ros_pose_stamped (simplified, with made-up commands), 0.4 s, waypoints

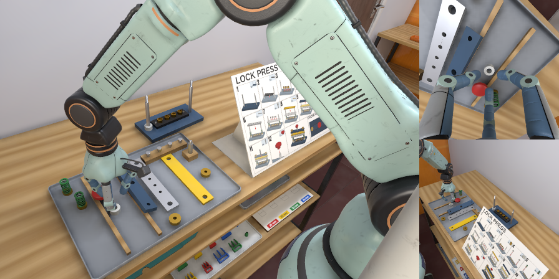R 420 308 67, 0 0 -100, -7 100 0, 35, tips 0 -26 147, 22 13 147, -22 13 146. Base. Camera -29 428 612, 57 -52 -64, -61 -79 9
pose: {position: {x: 0.4195, y: 0.3083, z: 0.0670}, orientation: {x: 0.035, y: -0.999, z: -0.001, w: 0.002}}
gripper: {position: 0.0355}
thumb: {thumb_x: 0.0000, thumb_y: -0.0259, thumb_z: 0.1469}
index: {index_x: 0.0222, index_y: 0.0129, index_z: 0.1466}
middle: {middle_x: -0.0221, middle_y: 0.0129, middle_z: 0.1465}
base: {forward: 0.0000, left: 0.0000, turn_left: 0.000}

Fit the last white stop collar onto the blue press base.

pose: {position: {x: 0.4196, y: 0.3074, z: 0.0221}, orientation: {x: 0.035, y: -0.999, z: -0.001, w: -0.002}}
gripper: {position: 0.0330}
thumb: {thumb_x: 0.0000, thumb_y: -0.0249, thumb_z: 0.1469}
index: {index_x: 0.0216, index_y: 0.0124, index_z: 0.1466}
middle: {middle_x: -0.0216, middle_y: 0.0125, middle_z: 0.1464}
base: {forward: -0.0001, left: 0.0000, turn_left: 0.000}
